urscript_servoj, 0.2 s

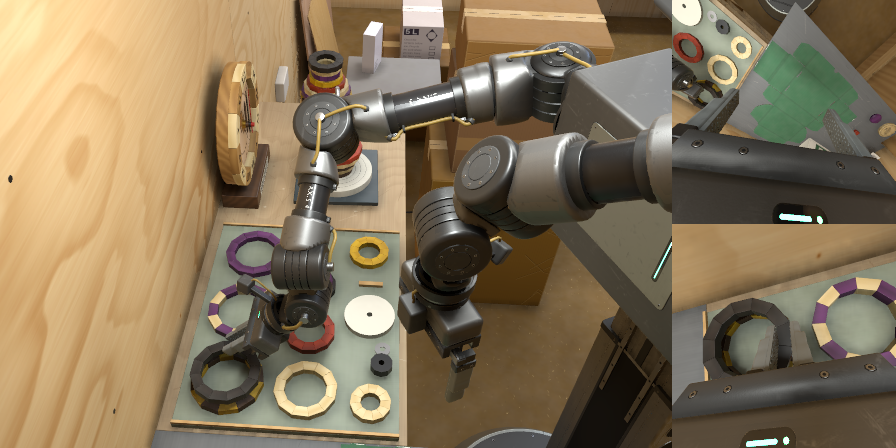R joints 78 24 -116 84 -55 -53 -4, 648 -288 60, 63 -33 -71, -46 -89 0, 17. L joints 146 -1 -136 110 -30 39 -161, 454 60 395, 0 0 -100, 0 100 0, 110. Torso joints 914. Base. Camera 741 461 1091, -26 -66 -70, -93 37 0
servoj([1.3591, 0.4256, -2.0313, 1.4712, -0.9633, -0.9259, -0.0648]) # right
rq_move(215) # right
servoj([2.5439, -0.0107, -2.3696, 1.9228, -0.5237, 0.6879, -2.8108]) # left
rq_move(0) # left
set_torso([0.914])
set_base([0.000, 0.000, 0.0000])

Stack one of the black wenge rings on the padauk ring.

servoj([1.4172, 0.5304, -2.0189, 1.6371, -1.0154, -0.9506, -0.0418]) # right
rq_move(255) # right
servoj([2.5457, -0.0125, -2.3666, 1.9242, -0.5241, 0.6878, -2.8070]) # left
set_base([0.000, 0.000, 0.0002])
